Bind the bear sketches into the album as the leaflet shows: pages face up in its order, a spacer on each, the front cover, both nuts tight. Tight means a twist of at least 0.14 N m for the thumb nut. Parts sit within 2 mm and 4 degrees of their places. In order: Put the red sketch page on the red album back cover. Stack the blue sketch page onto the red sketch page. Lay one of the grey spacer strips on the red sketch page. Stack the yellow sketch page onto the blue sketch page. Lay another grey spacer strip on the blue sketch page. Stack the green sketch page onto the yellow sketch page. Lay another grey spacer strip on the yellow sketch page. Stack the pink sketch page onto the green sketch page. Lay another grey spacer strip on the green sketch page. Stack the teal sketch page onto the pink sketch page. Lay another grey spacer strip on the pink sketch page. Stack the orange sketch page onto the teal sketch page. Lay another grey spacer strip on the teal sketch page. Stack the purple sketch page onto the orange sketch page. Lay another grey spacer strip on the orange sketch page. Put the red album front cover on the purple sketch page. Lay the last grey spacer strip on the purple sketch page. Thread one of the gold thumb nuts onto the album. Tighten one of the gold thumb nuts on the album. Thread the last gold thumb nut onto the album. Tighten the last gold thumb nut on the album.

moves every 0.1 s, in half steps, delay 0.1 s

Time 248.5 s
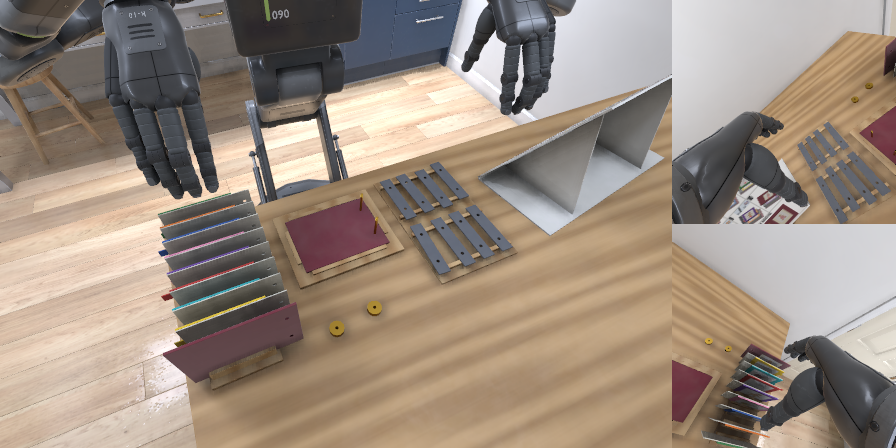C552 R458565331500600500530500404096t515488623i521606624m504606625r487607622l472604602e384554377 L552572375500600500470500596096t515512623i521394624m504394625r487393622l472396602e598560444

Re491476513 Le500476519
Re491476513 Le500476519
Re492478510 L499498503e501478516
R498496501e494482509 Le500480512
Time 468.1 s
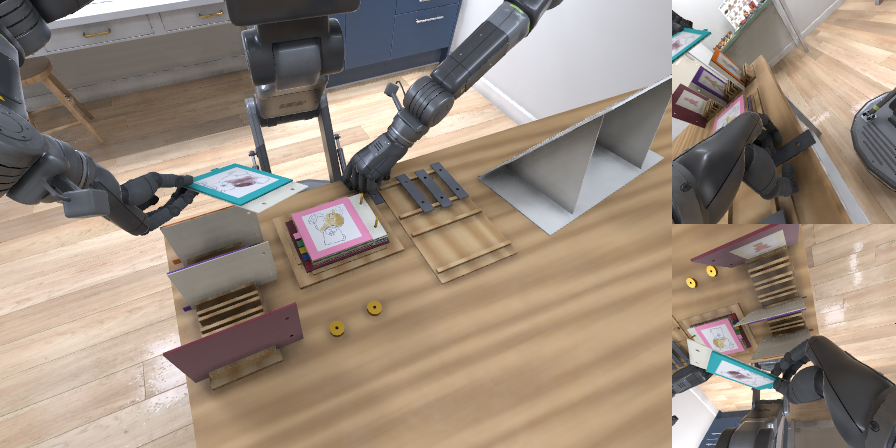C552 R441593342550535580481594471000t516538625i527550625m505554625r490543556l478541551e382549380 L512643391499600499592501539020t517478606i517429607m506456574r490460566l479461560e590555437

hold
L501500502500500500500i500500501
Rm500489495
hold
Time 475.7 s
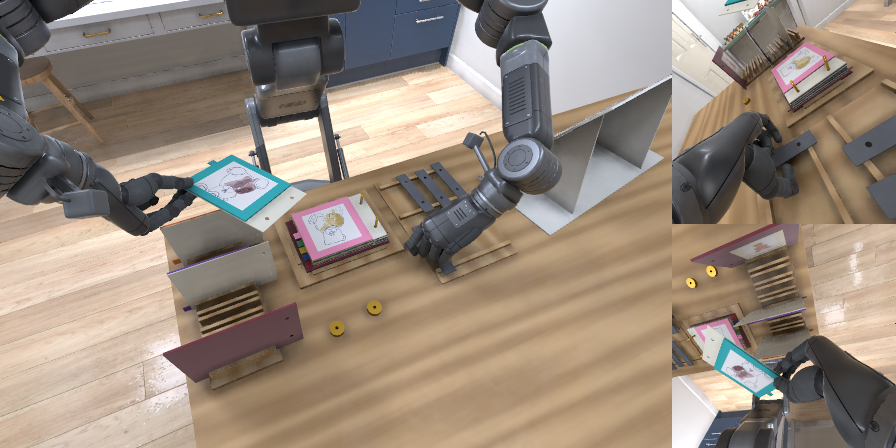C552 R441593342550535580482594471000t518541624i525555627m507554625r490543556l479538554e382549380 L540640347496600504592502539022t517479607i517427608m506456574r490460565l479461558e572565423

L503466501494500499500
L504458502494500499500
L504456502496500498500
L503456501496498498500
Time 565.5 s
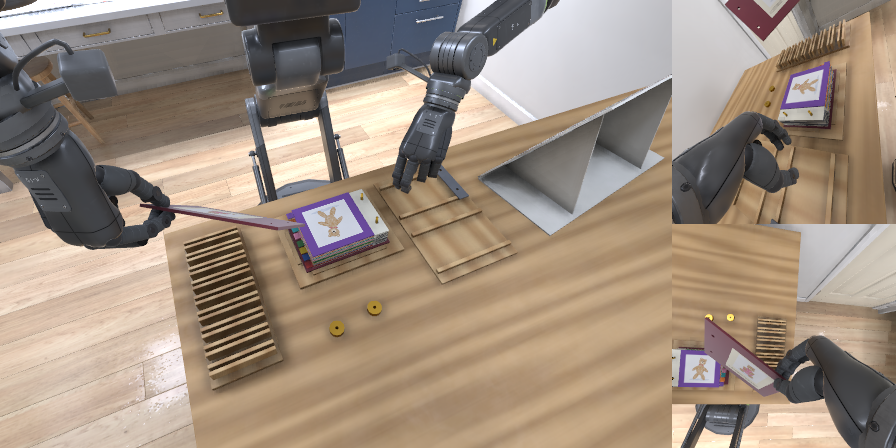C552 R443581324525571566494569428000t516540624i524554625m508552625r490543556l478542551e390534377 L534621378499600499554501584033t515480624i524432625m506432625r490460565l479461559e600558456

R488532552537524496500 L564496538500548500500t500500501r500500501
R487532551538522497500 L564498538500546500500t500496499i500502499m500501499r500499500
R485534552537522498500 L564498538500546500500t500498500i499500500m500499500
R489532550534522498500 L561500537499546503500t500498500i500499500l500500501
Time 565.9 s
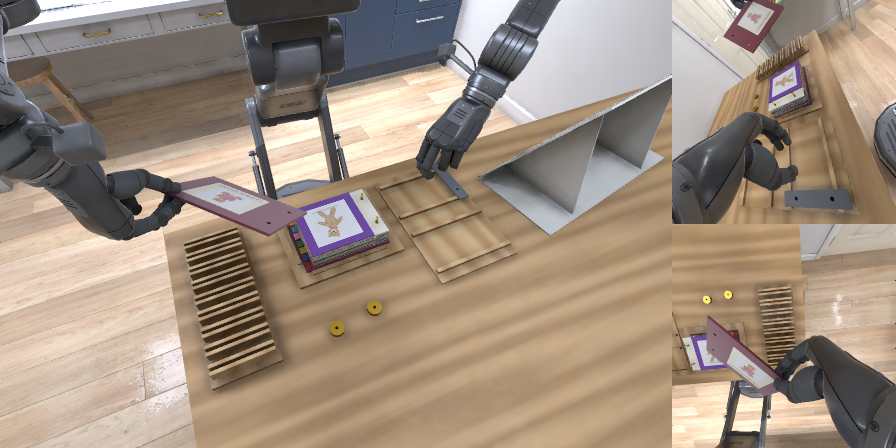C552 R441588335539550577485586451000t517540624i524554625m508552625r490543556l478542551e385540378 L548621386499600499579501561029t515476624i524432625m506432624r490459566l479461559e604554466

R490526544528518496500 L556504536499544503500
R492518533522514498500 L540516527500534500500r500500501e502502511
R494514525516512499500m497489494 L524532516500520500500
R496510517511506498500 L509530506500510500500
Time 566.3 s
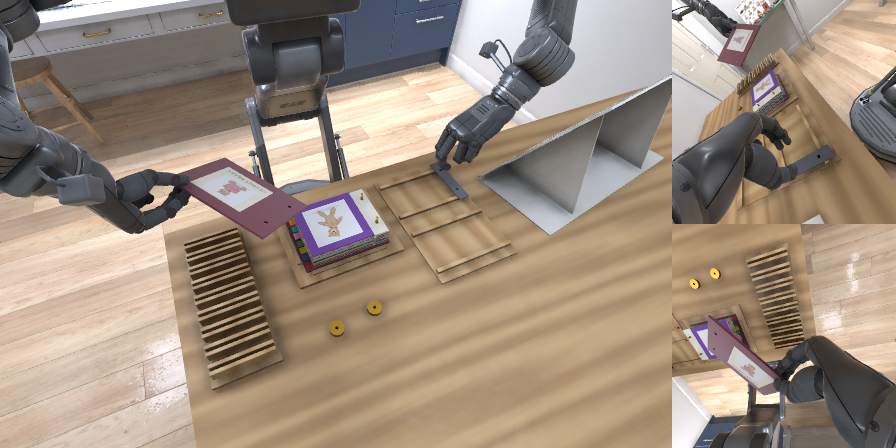C552 R440592343549536579482593469000t517540624i524554625m507552625r490543556l478542551e381545381 L557625391497600499591503540030t515476624i524431625m506431625r490459566l478461560e604555469

R497504507504502500500m498490495 L502516503
Rm500492496
hold
hold
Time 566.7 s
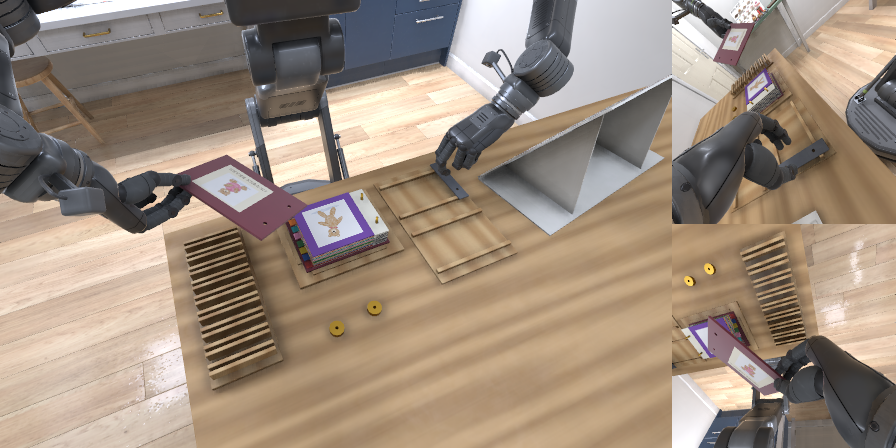C552 R440593343550534580482594471000t516540624i523554625m505552625r490543556l478542551e381545381 L557627391498600499592503539030t515476624i524431625m506431625r490459566l478461560e604556468

hold
Rt501525489
R498498501
hold
hold
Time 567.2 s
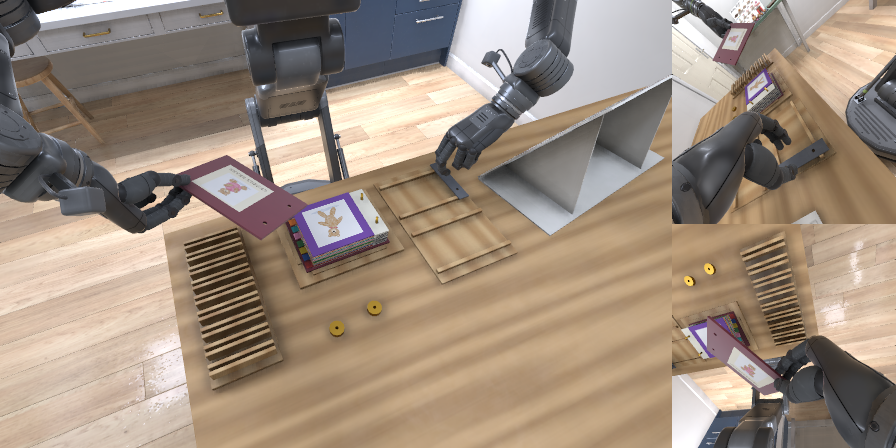C552 R440593343550534580482594471000t516540624i523554625m505552625r490543556l478542551e381545381 L557627391498600499592503539030t515476624i524431625m506431625r490459566l478461560e604556468

hold
L499514503
L498530501
R499500503 L498534501
Rt500525489i498488495 L498530501
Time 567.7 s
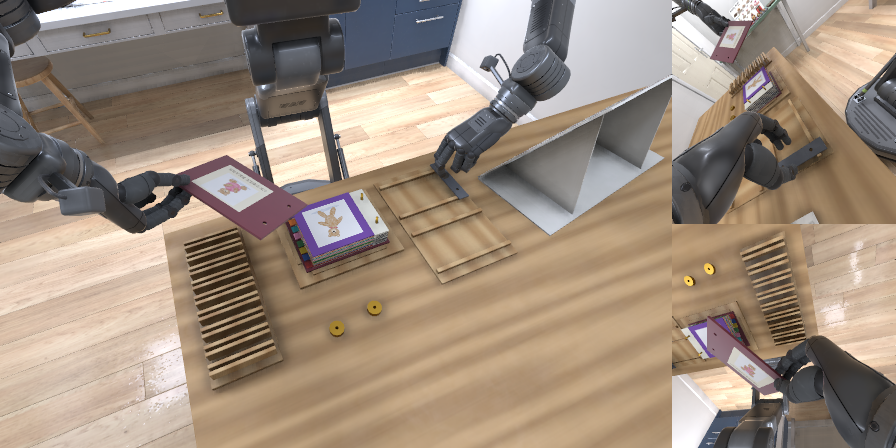C552 R440593343550534580482594471000t516540624i523554625m505552625r490543556l478542551e381545381 L557631391498600499592503539030t515476624i524431625m506431625r490459566l478461560e603559467

L499524503
L499520503
L499512503
hold
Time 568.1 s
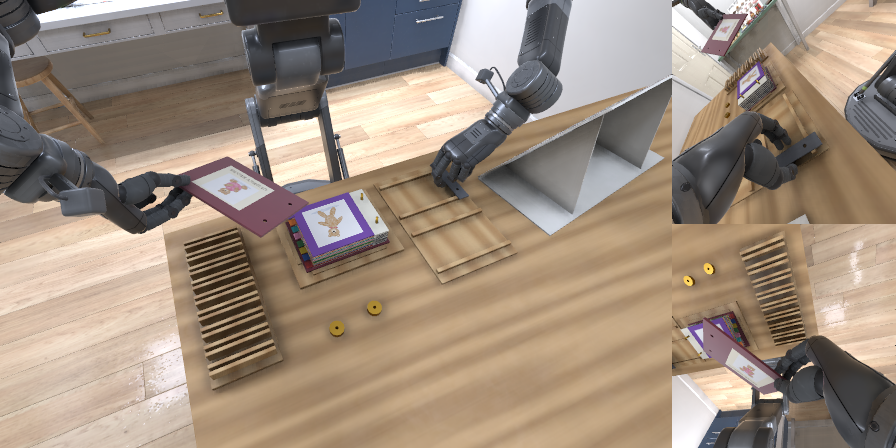C552 R440593343550534580482594471000t516540624i525554625m505552625r490543556l478542551e381545381 L557637391498600499592503539030t515476624i524431625m506431625r490459566l478461560e603561467

hold
hold
Lt500495500i500504500m500504500
hold
Lt500495500i500504500m500505500
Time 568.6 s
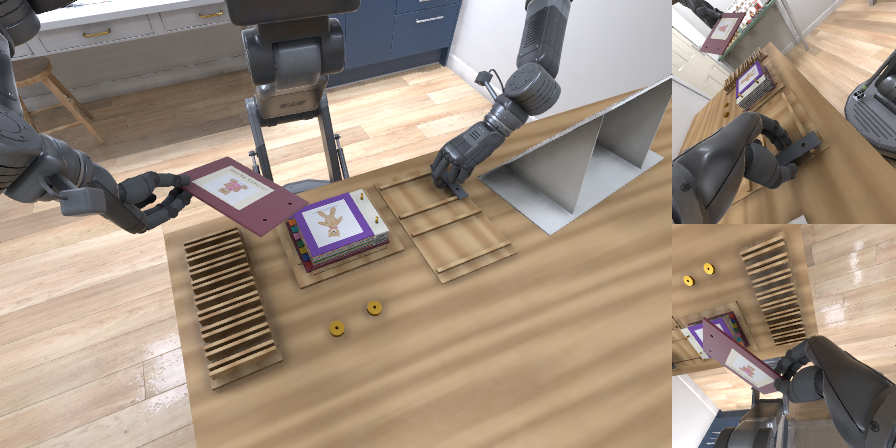C552 R439593343550534580482594471000t516540624i525554625m505552625r490543556l478542551e381545381 L557637391498600499592503539023t515472624i524434625m506434625r490459566l478461560e603561467

Lt500496500i500504500m500504500
Lt500497499i500501500m500501500r500500499l501500499
Lt500492497i499502499m500502498r500500497l501499498
Lt501487496i499504499m500504498l501500497
Lm500505498r500500497l501500497
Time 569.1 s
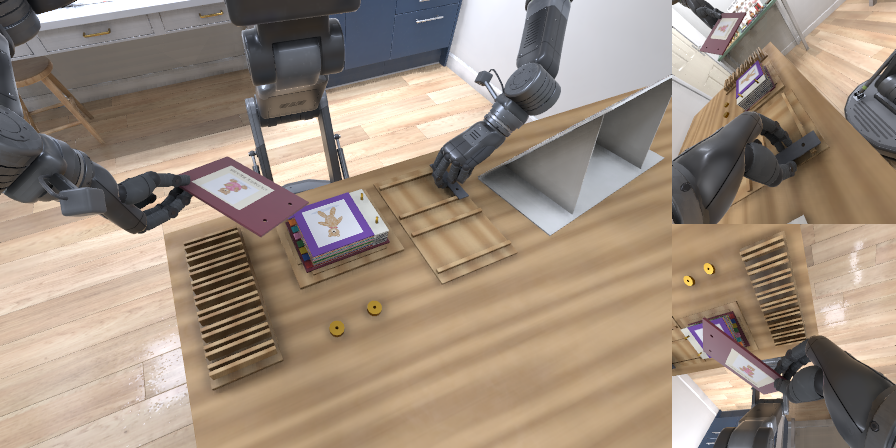C552 R440593343550534580482594471000t516540624i525554625m505552625r490543556l478542551e381545381 L557637391498600499592503539020t515470624i524435625m506435625r490459565l479461558e603561467

Li499506498m500506498r500500497
Li499507498r500500497l501500497
Rt499525489m500492497 Lr500500497
Lr500500497l500500498
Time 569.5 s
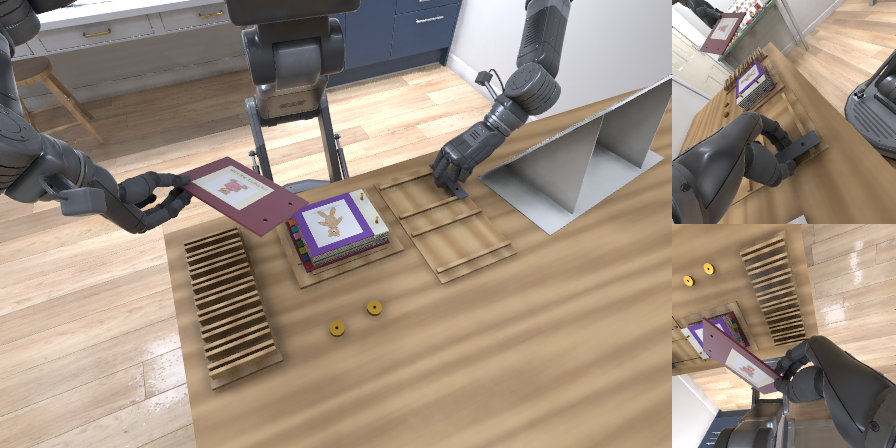C552 R440593343550534580482594471000t516540624i525554625m505552625r490543556l478542551e381545381 L557637391498600499592503539020t515470624i523435625m507435625r490460561l479461555e603561467

Lr500499497l500500498
Rt500524489m500490495 Ll501501500
hold
hold
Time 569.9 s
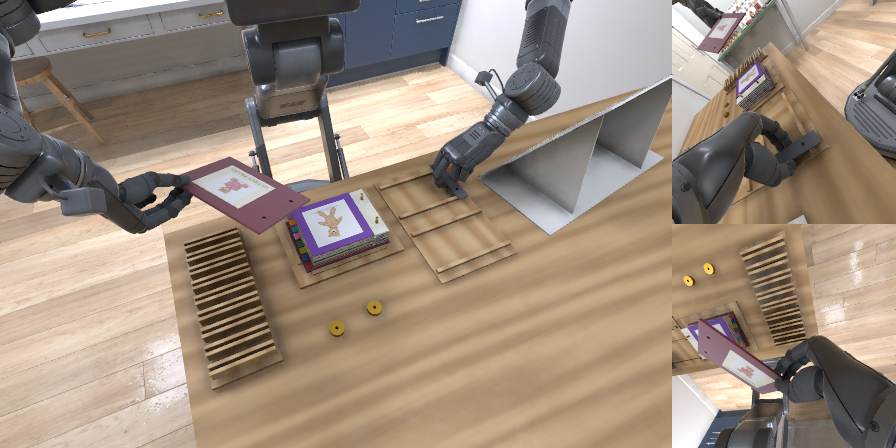C552 R440593343550534580482594471000t515540624i525554625m505553626r490543556l478542551e381545381 L557637391498600499592503539020t515470624i523435625m507435625r490459558l479461553e603561467

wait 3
Ri496488494
hold
hold
Ri498486494
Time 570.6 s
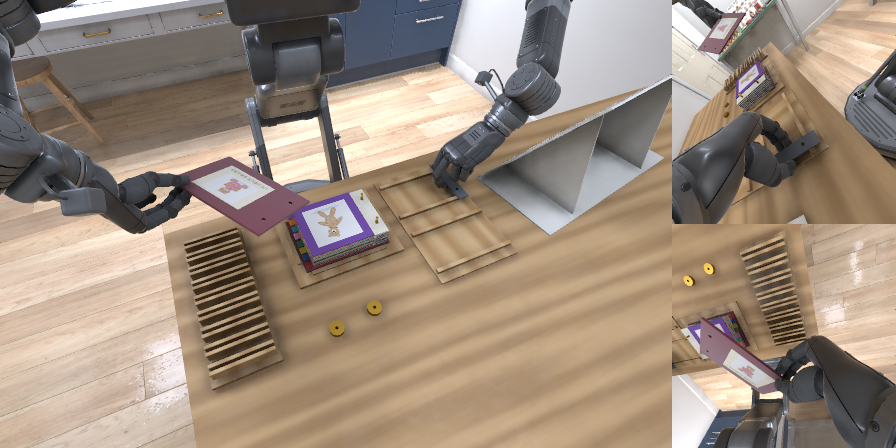C552 R440593343550534580482594471000t515540624i523554625m505553626r490543556l478542551e381545381 L557637391498600499592503539020t515470624i523435625m507435625r490459558l480462554e603561467

hold
hold
Ri496488495 L500472500
L497444499
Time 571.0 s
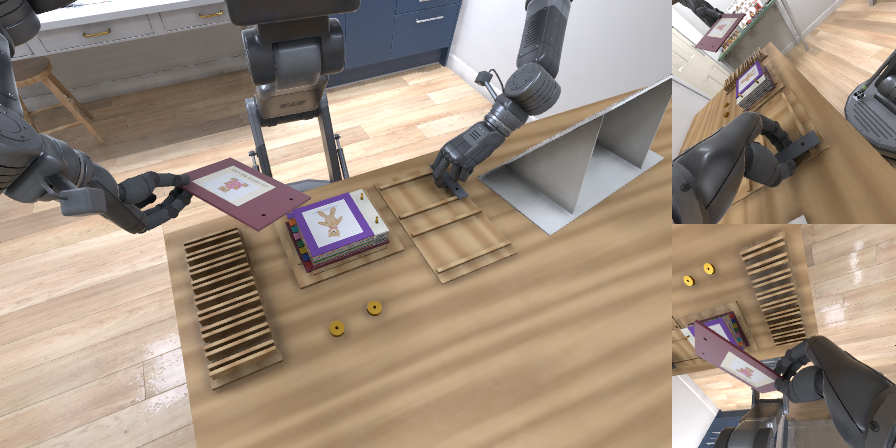C552 R440593343550534580482594471000t515540624i525553624m505553626r490543556l478542551e381545381 L557637392498600499592503539020t515470624i523435625m507435625r490459558l480462554e603560467

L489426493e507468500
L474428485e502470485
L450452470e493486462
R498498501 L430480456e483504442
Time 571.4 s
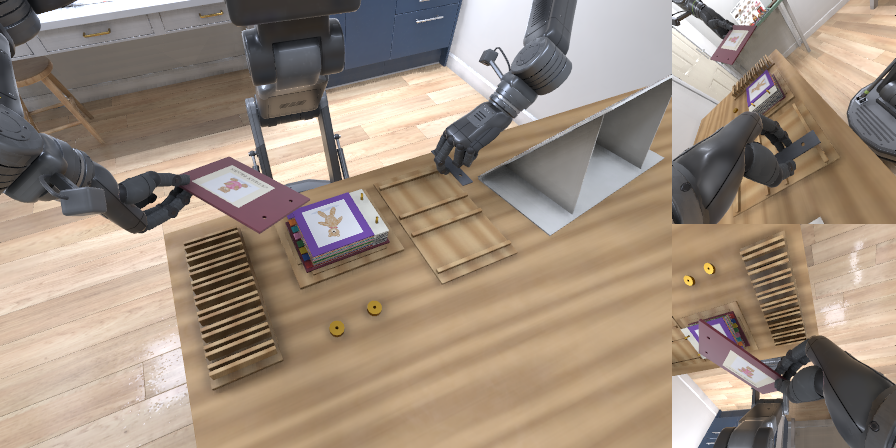C552 R440593343550534580482594471000t515540624i523554625m505553626r490543556l478542551e381545381 L553622389498600499592503539020t515470624i523435625m507435625r490459558l480462554e603555464

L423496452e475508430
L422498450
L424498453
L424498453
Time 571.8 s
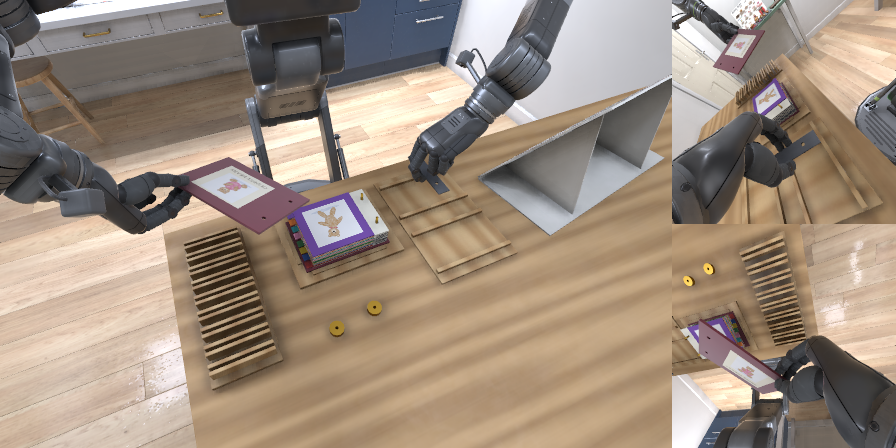C552 R439593343550534580482594471000t515540624i523554625m505553626r490543556l478542551e381545381 L537622378498600500592502539020t515470624i523435625m507435625r490459558l480462554e597557449

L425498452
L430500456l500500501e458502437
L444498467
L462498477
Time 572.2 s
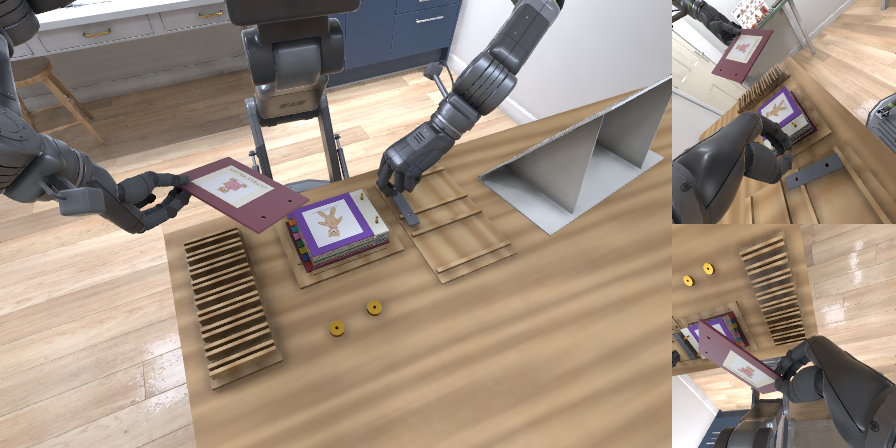C552 R439593343550534580482594471000t515540624i523554625m505553626r490543556l478542551e381545381 L521622368498600500592502539003t516459621i523441624m506440623r490459558l479462554e588558437

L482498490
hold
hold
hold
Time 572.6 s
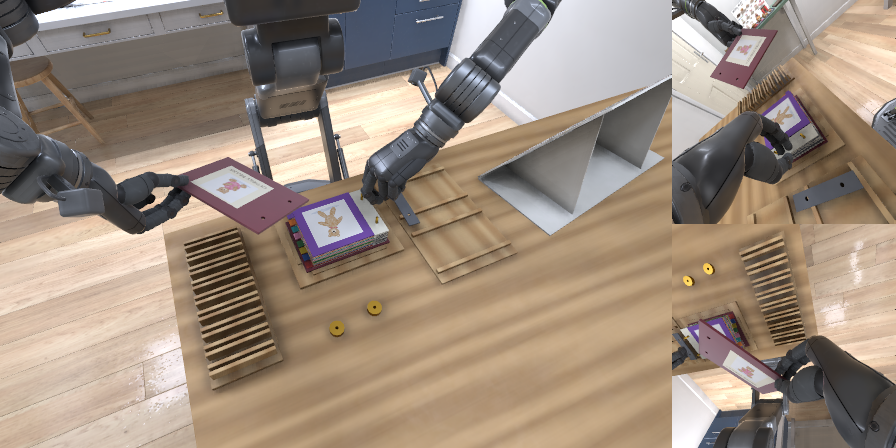C552 R439593343550534580482594471000t515540624i523554625m505553626r490543556l478542551e381545381 L518622366498600499592502539003t516459621i523441624m506441623r490459558l479462554e587558435

L501498502
L510496508t499517504i501490502m500491503r500501504l500500503
L526494519500504500500
L543496532500508500500t499513502m500493501
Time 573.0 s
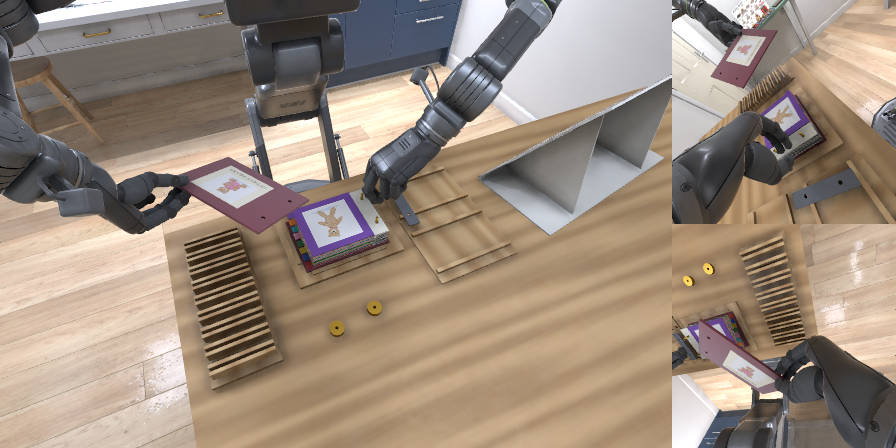C552 R439593343550534580482594471000t515540624i523554625m505553626r490543556l478542551e381545381 L520622368498600499593502538022t515471624i523433625m506434625r490460561l479462557e588558437

L555502539500508500500r500500502l501500502
L550514535500508500500m500499500r500500502
L530528521r500500502
L510528508r500500502l500499501
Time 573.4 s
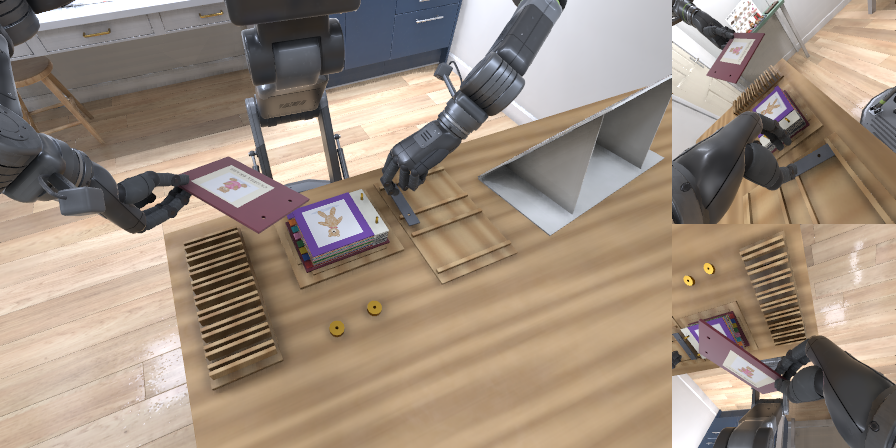C552 R439593343550534580482594471000t515540624i523554625m505553626r490543556l478542551e381545381 L530625374498600499594503533029t515475624i524431626m506431625r490460564l479462559e593560444

Rt500524489i497487494m500489494 L500516504r500500502
Lr500500502
L501498502
hold
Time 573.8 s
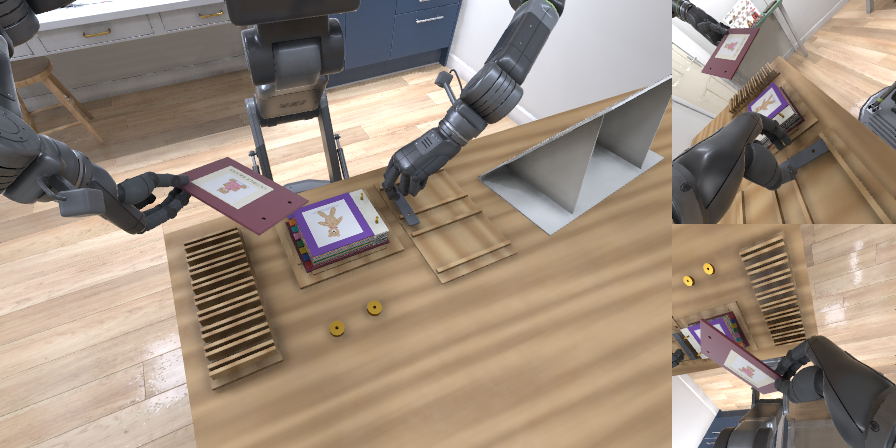C552 R439593343550534580482594471000t515540624i523554625m505553626r490543556l478542551e381545381 L530627374498600499594502533029t515475624i524431626m506431625r490460566l479461559e593561444

L501506502e499498494
Re502494499 L498524501
L498534501
L499532503
L499528503
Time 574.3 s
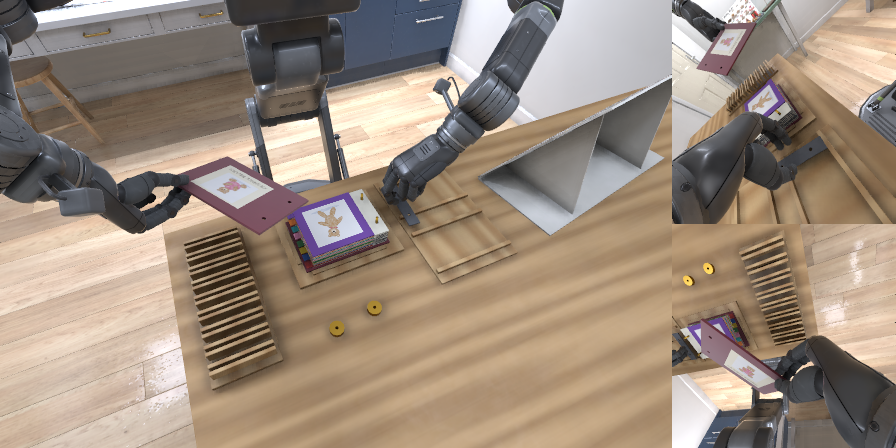C552 R439593343550534580482594471000t515540624i523554625m505553626r490543556l478542551e381544381 L530632374498600499594502533029t515475624i524431626m506431625r490460566l479461559e592563443

L501524502
L499518503
hold
L501500502
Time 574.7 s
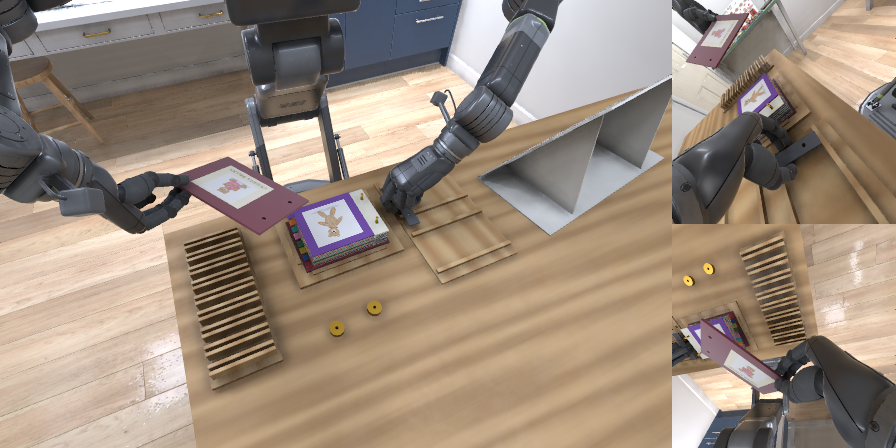C552 R439593343550534580482594471000t515540624i523554625m505553626r490543556l478542551e381544381 L529637374498600499594502533030t515476624i524431626m506431625r490460566l479461559e591565443

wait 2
Lt500496500i500505500m500505500
hold
Lt500496500i500506500m500506500
Lt500495500
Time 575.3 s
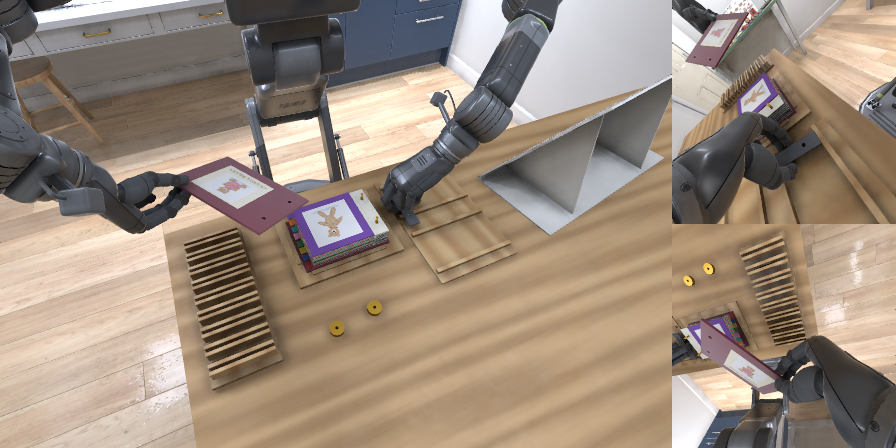C552 R439593343550534580482594471000t515540624i523554625m505553626r490543556l478542551e381544381 L530637374498600499594502533023t515474624i524436626m506435626r490460566l479461559e591565443

Lt499500500i500501500m500501500
Lt500495499i500502499m500502499r500500499
Lt500490497i499505498m500504498r500500497l500500498
Lt501486496i499506498m500506497l501500497
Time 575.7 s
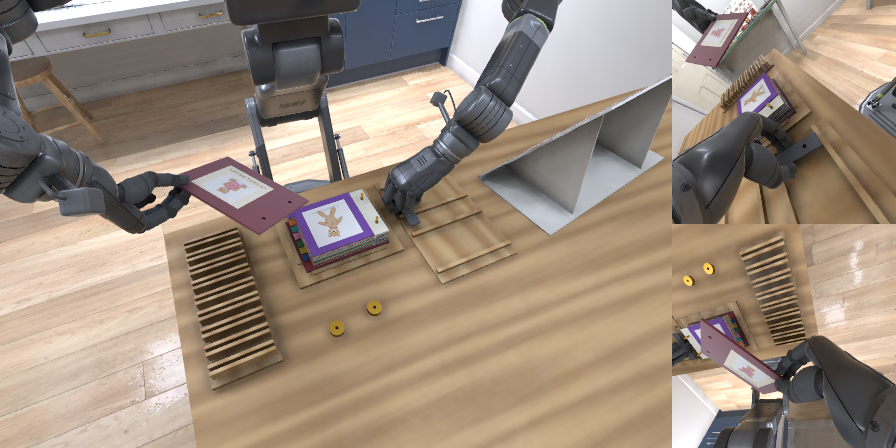C552 R439593343550534580482594471000t515540624i523554625m505553626r490543556l478542551e381544381 L530637374498600499594502533021t515473624i524438625m506437625r490460565l479461559e591565443

Lr500500497
Lt501487497i499506498m499506498r500500497l501499497
hold
Lr500500497l500500498
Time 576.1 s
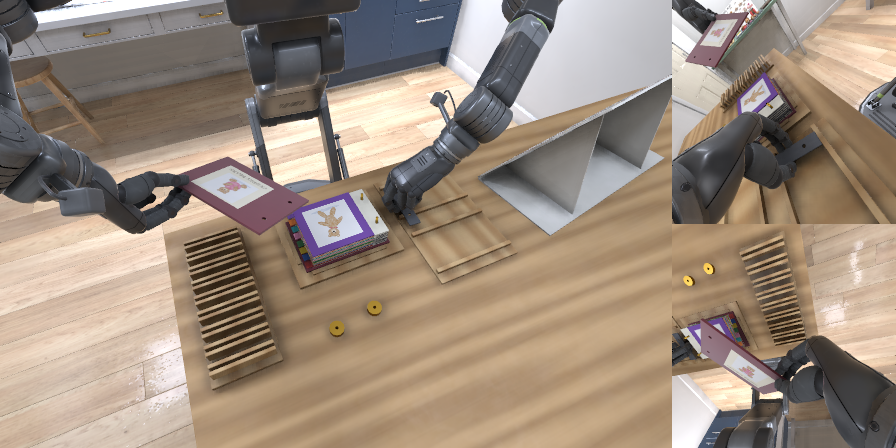C552 R439593343550534580482594471000t515540624i523554625m505553626r490543556l478542551e381544381 L530637374498600499594502533019t515472624i523438625m506438625r491460561l480460555e591565443

Ll500500498
Lt501489498l501501500
Lr499499499
hold
Lt501489497l501501500
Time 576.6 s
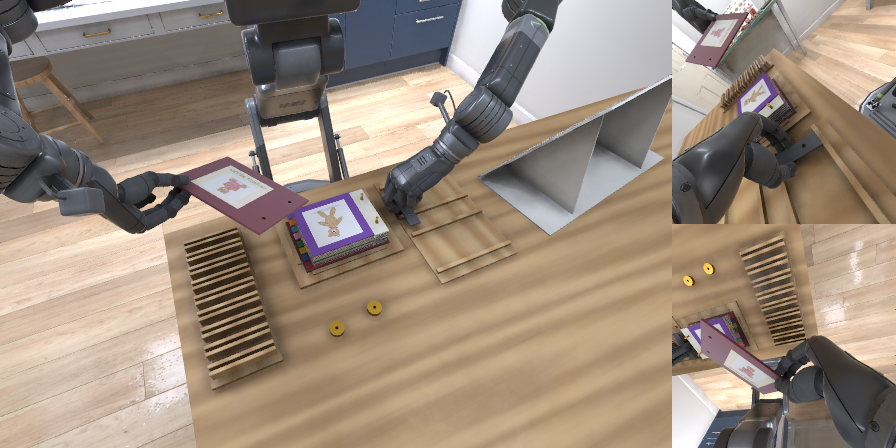C552 R439593343550534580482594471000t515540624i523554625m505553626r490543556l478542551e381544381 L529637374498600499594502533020t515473624i523438625m506438625r490460559l480461554e591565443

Lr500500499
Lt501490498
hold
hold
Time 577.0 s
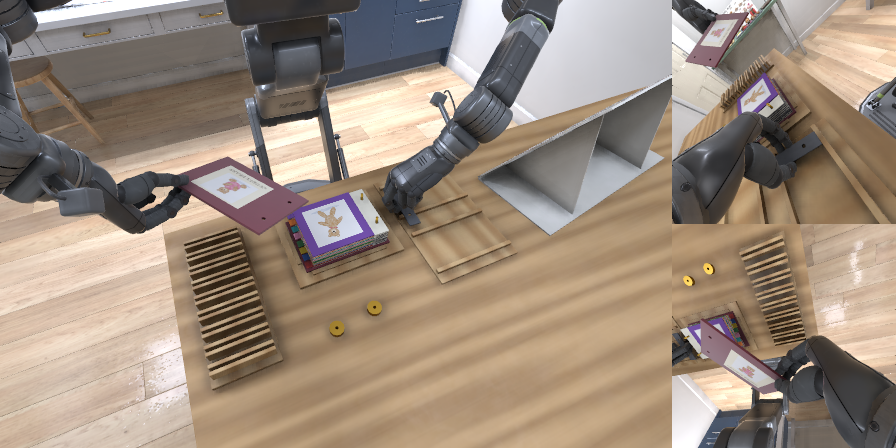C552 R439593343550534580482594471000t515540624i523554625m505553626r490543556l478542551e381544381 L529637374498600499594502533020t515473624i523438625m506438625r490460559l480462554e591565443

hold
Rt499524489i498486494m500490495
hold
hold
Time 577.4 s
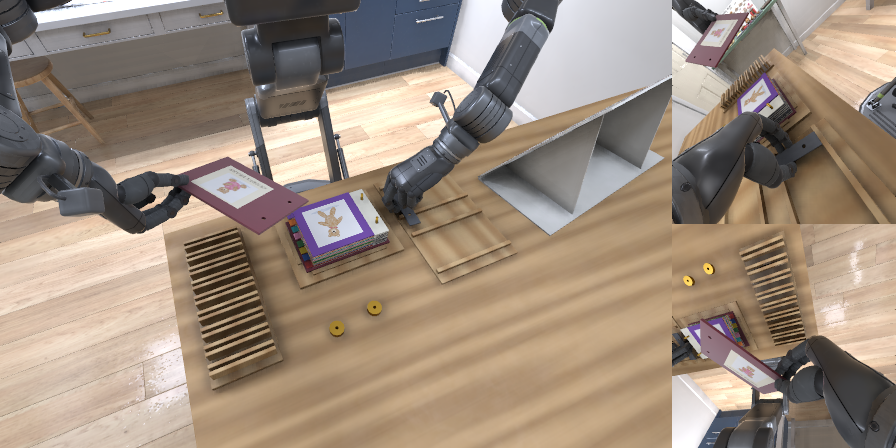C552 R439593343550534580482594471000t515540624i525553625m506553626r490543556l478542551e381544381 L529637374498600499594502533020t515473624i523438625m506438625r490460559l480462554e591565443

L501478502
Ri495489495 L501456502
L496434498
L487432494500498500500
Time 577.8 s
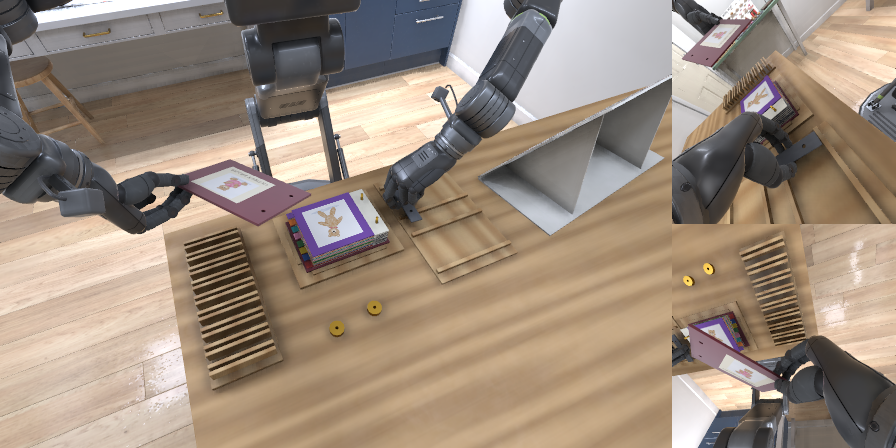C552 R439593343550534580482594471000t514539624i523553625m507553626r490543556l478542551e381544381 L529631374498600499594502533020t515473625i523438625m506438625r490460559l480462554e592562444

L468446480500494500500e490474473
L452470469500492500500e476484458
L449488468500492500500e471494457
L461496475500494500500e474500467
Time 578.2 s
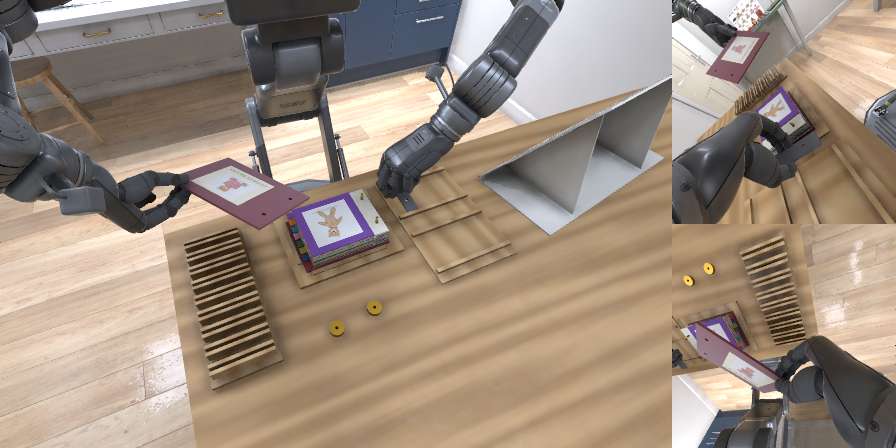C552 R439593343550534580482594471000t514539624i522553625m506553626r490543556l478542551e381544381 L522622369498600499593502537020t515473625i523438625m506438625r490460558l480462554e588558437

L480500487e487500482
L493498497
hold
hold
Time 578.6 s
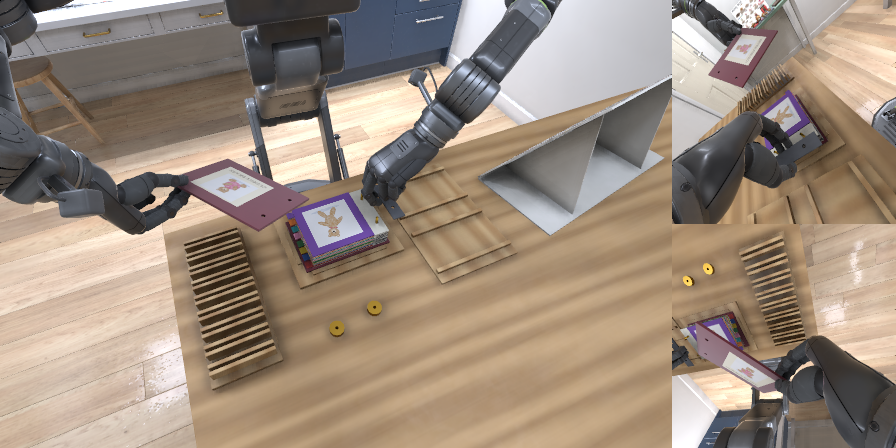C552 R439593343550534580482594471000t514539624i522553625m506553626r490543556l478542551e381544381 L518622366498600499592502539020t515473625i523438625m506438625r490460558l480462554e587558434

hold
hold
L486502497
Rt501524489i498487494 L473506491501500497500
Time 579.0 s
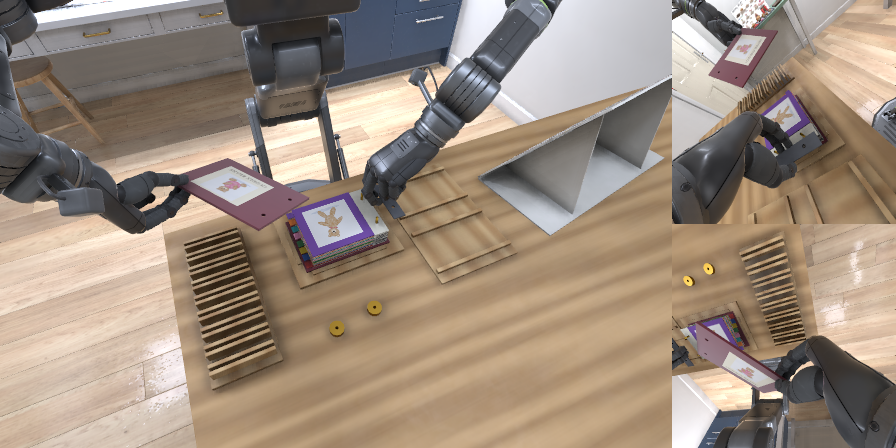C552 R439593343550534580482594471000t514539624i522553625m506553626r490543556l478542551e381544381 L517622366498600499592502539020t515473625i523438625m506438625r490460558l480462554e586558434

L467506488
L468504490498500497500
L481506496
L494508499
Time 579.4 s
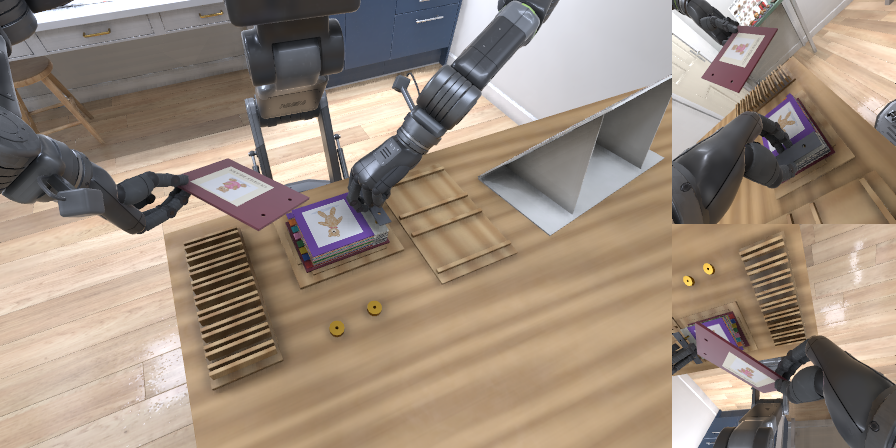C552 R439593343550534580482594471000t514539624i523553625m506553626r490543556l478542551e381544381 L511624363500600499592500539020t515473625i523438625m506438625r490460558l480462554e582559429

L501506502
L502502503
L501500502500500500500
hold
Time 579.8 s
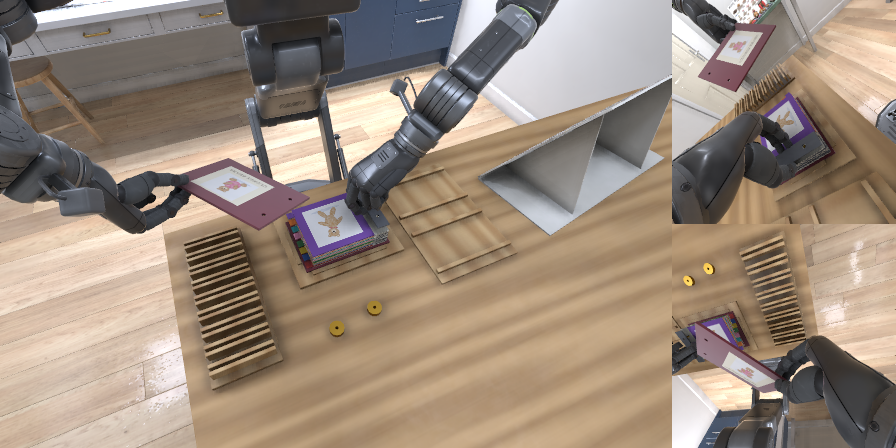C552 R439593343550534580482594471000t514539624i523553625m506553626r490543556l478542551e381544381 L511625363500600499592500539020t515473625i523438625m506438625r490460558l480462554e581560429

hold
hold
L502500503
L502502503
hold
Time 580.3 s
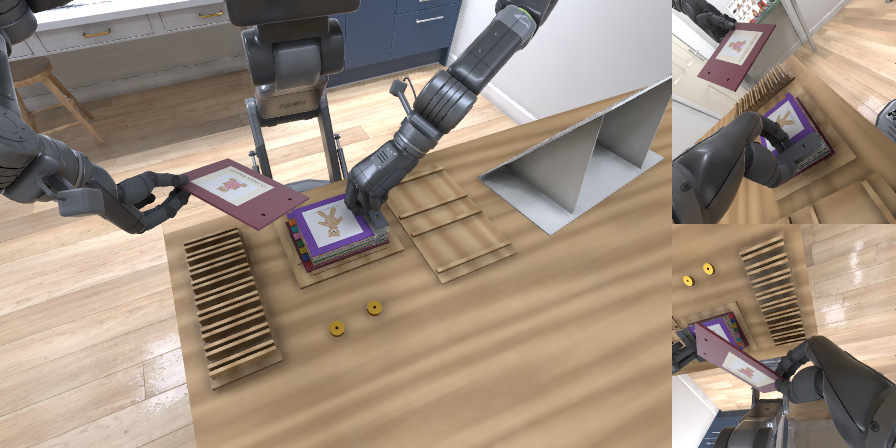C552 R439593343550534580482594471000t514539624i523553625m506553626r490543556l478542551e381544381 L511626363500600499592500539020t515473625i523438625m506438625r490460558l480462554e581560429

hold
hold
Lt500495499i500503499m500503499l500500501
Lt500501500i500501500m500501500l500500501
Li500499500m500499500l501500500
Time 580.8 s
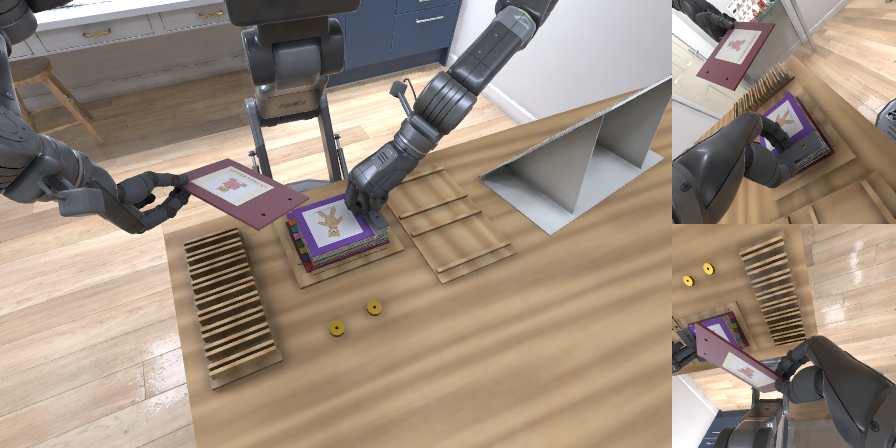C552 R439593343550534580482594471000t514539624i523553625m506553626r490543556l478542551e381544381 L511626363500600499592500539021t515474625i524438625m506438625r490460558l479462554e581560429

Lt500501500i500498500m500498500l501500500
Lt500501500i500497500m500497500
L501496502t500503500i500497500m500497500
L501486502t500507500i500491500m500490500r500500502l500500501
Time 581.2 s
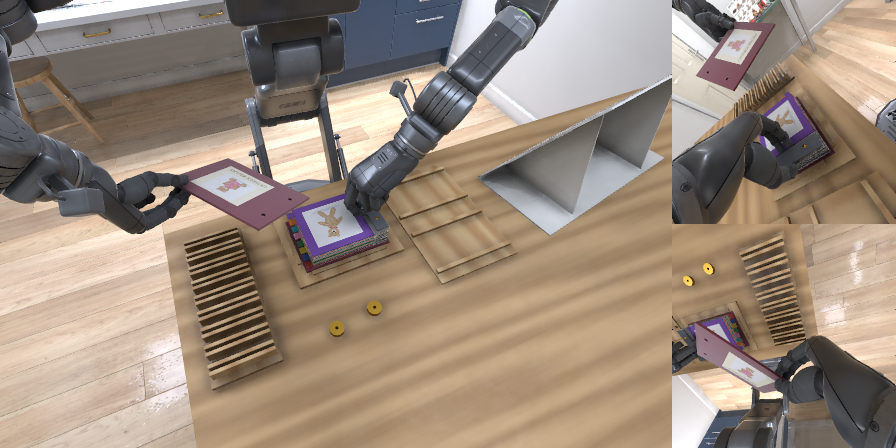C552 R439593343550534580482594471000t514539624i523553625m506553626r490543556l478542551e381544381 L511626363500600499592500539026t515476625i524435625m506435625r490460558l480462554e581560429

L502476503t500508500i500489500m500488500r500500504l500500502
L502474503i500491500r500501504l500499504
L501478502r500500502
L499486503t500500499r500500502l500499503
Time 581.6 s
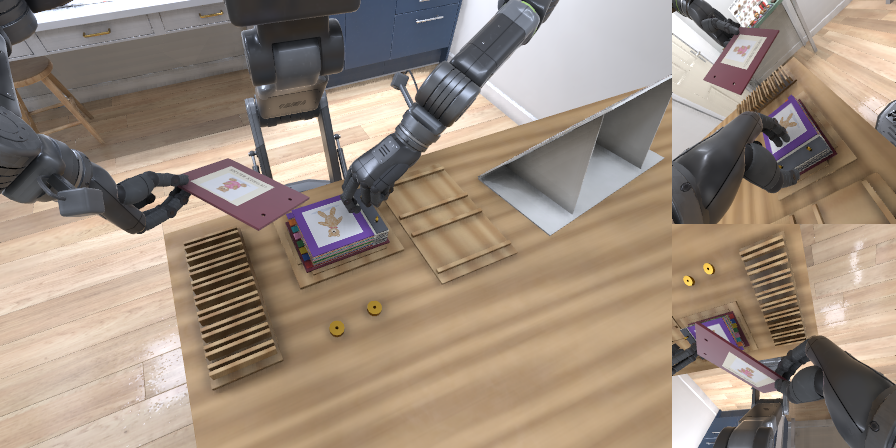C552 R439593343550534580482594471000t514539624i523553625m506553626r490543556l478542551e381544381 L511621363500600499592500539045t515484625i524424625m506423625r490460563l479461558e582558429

Lr500500502
Lr500500502
Lr500500502
L502494503
Rt502524489i498488494m499489494 L500470504498494504500e509480504
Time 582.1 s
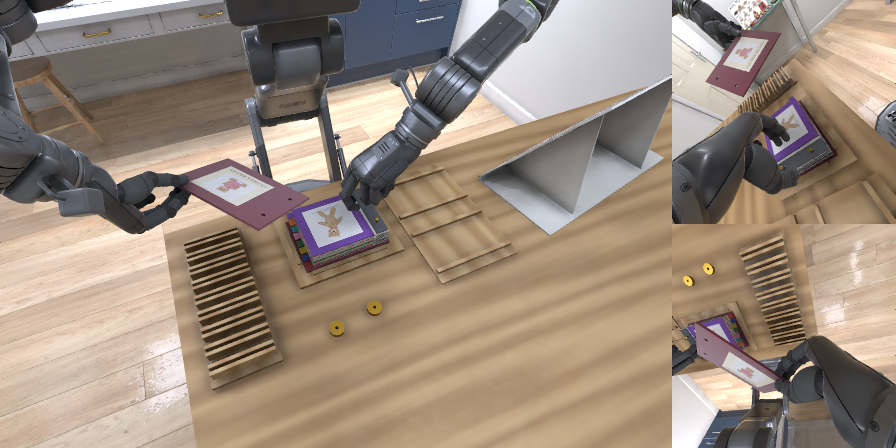C552 R439593343550534580482594471000t514539624i523553625m506553626r490543556l478542551e381545381 L511621363500600499592500539045t515483624i524424625m506423625r490460565l479461559e582557429

R505496504 L496442505495486508500
R524498511 L493418507492472514500
R548500520 L487406510489462521500
R569504528 L482406509487456525500
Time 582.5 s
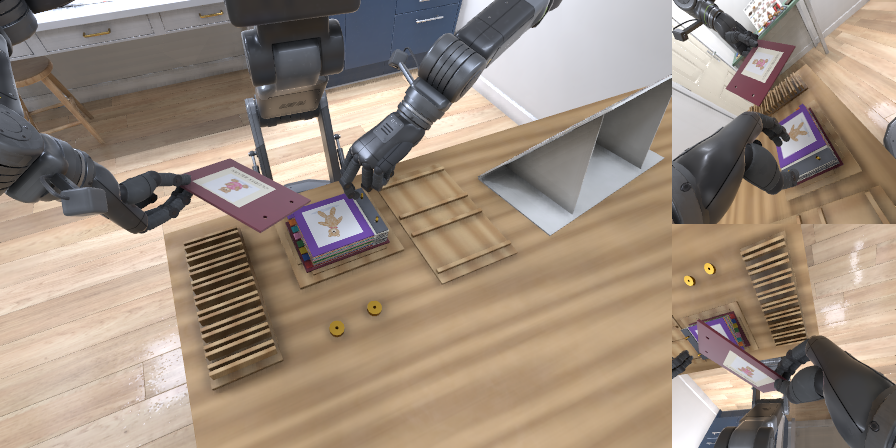C552 R442593344550534580482594471000t515539624i523553624m507553625r490543556l478542551e382545380 L509608364493600494585509552045t515483624i524424625m506423625r490460566l479461559e588550434

R582504529 L470414505487454525500
R585504530 L448438492489458524500
R581506527 L432460481489462521500
R566506522e532500487 L432480479492470517500
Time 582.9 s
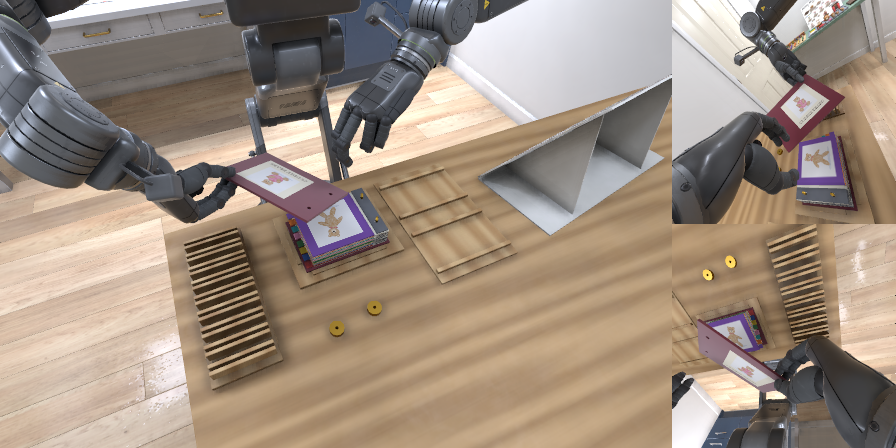C552 R459594350550534580482594471000t515539624i523553624m507552625r490543556l478542551e388547377 L500592363480596481562527573045t515483624i524424625m506423625r490460566l479461559e588549434

R547502518 L448490481494478513500
R524498511 L472496489495488508500
L492496498
hold
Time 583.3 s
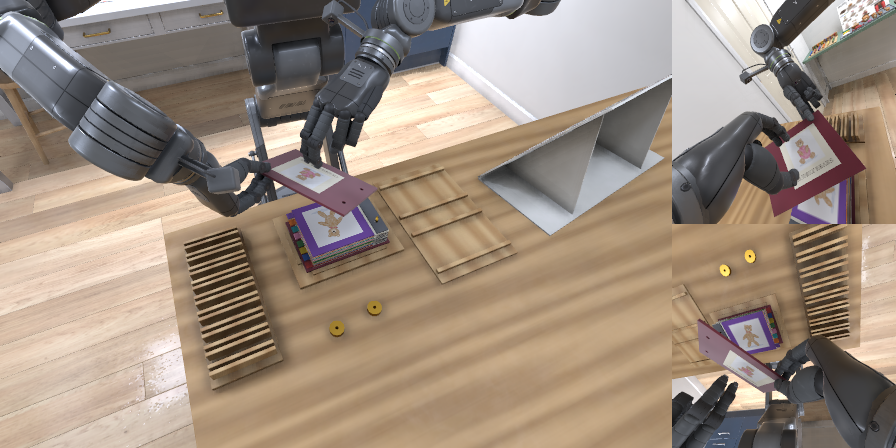C552 R468596352550534580482594471000t515539624i523553624m507552625r490543556l478542551e391546376 L491590359476594475550534580045t515483624i524424625m506423625r490460566l479461559e583555430

hold
hold
hold
L502500503
hold
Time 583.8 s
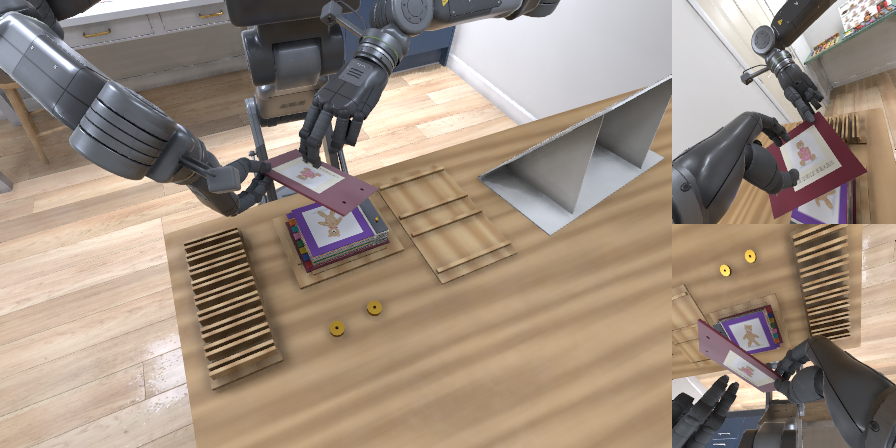C552 R468596352550534580482594471000t515539624i523553624m507552625r490543556l478542551e391546376 L491590359476594475550534580045t515483624i524424625m506423625r490460566l479461559e583555430

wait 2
Lt500502501i500496500
Lt500514502i500483499m500491500r499500506l500500501
Lt497531497i499468494m500476497r498491529l500500515
Lt498542487i498460487m499460490r495456547l497481540
